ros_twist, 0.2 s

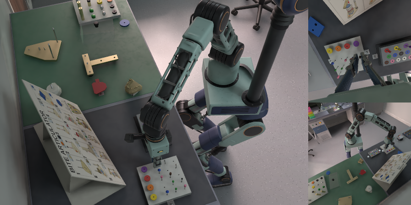R 326 436 65, 0 0 -100, 30 -95 0, 12. Base. Camera 325 976 1138, 0 -60 -80, -100 1 -1

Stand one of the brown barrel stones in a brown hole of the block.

twist: {linear: {x: 0.000, y: 0.003, z: -0.009}, angular: {x: 0.00, y: 0.00, z: 0.00}}
gripper: {position: 0.012}
cmd_vel: {linear: {x: 0.000, y: 0.000}, angular: {z: 0.00}}
